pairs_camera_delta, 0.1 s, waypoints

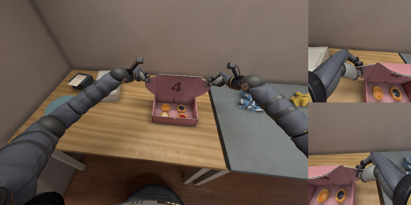R 295 -103 681, -59 28 75, 39 -71 58, 0, tips 15 37 124, 25 48 125, 7 52 125, -9 40 58, -21 40 53. L -32 -128 702, 63 37 68, 21 76 -62, 0, tips 15 -38 124, 24 -49 125, 7 -52 125, -9 -40 59, -21 -40 53. Base. Head 3 50. Camera 656, 0 -64 -77

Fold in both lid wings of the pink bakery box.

R: position x=-3 y=+9 z=-6 rotation rx=+0.6 ry=+9.2 rz=+12.7 thumb thumb_x=+3 thumb_y=+21 thumb_z=-8 index index_x=-4 index_y=-10 index_z=-4 middle middle_x=-1 middle_y=-9 middle_z=-5 ring ring_x=+0 ring_y=+1 ring_z=-1 little little_x=+0 little_y=+0 little_z=-1 | L: position x=+1 y=+9 z=-7 rotation rx=+0.5 ry=-9.1 rz=-13.0 grip=+1 thumb thumb_x=+3 thumb_y=-19 thumb_z=-7 index index_x=-2 index_y=+7 index_z=-3 middle middle_x=-1 middle_y=+10 middle_z=-5 ring ring_x=-1 ring_y=-1 ring_z=-1 little little_x=+0 little_y=-1 little_z=-1 | base forward=+0 left=+0 turn_left=+0.0
